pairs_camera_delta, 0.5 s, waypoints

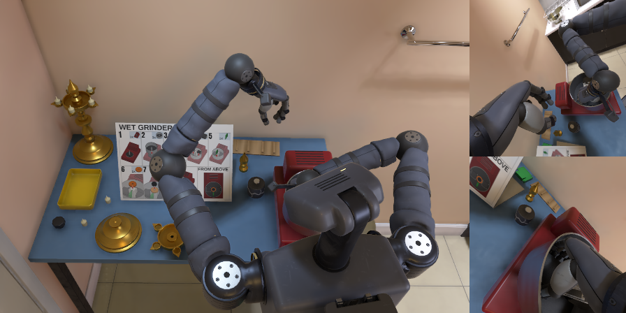R 207 160 1379, 7 78 63, -2 -63 78, 72, tips 15 3 124, 21 90 126, 4 90 126, -13 89 122, -28 87 109. L 106 -105 1167, -3 67 74, -89 32 -32, 20, tips 15 -30 124, 24 -65 125, 6 -65 125, -10 -41 66, -22 -39 59. Base. Camera 1254, 3 -67 -75

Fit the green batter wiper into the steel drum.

R: position x=+2 y=-26 z=-29 rotation rx=+0.0 ry=+0.1 rz=+0.1 grip=-4 thumb thumb_x=+0 thumb_y=+2 thumb_z=+1 index index_x=+0 index_y=-2 index_z=+0 middle middle_x=+0 middle_y=-2 middle_z=+0 ring ring_x=+0 ring_y=-1 ring_z=+0 little little_x=+0 little_y=+4 little_z=+0 | L: position x=+0 y=+0 z=+0 grip=+1 thumb thumb_x=+0 thumb_y=+0 thumb_z=+0 middle middle_x=+0 middle_y=+0 middle_z=+0 ring ring_x=+0 ring_y=+0 ring_z=+0 little little_x=+0 little_y=+0 little_z=-1 | base forward=+0 left=+0 turn_left=+0.0
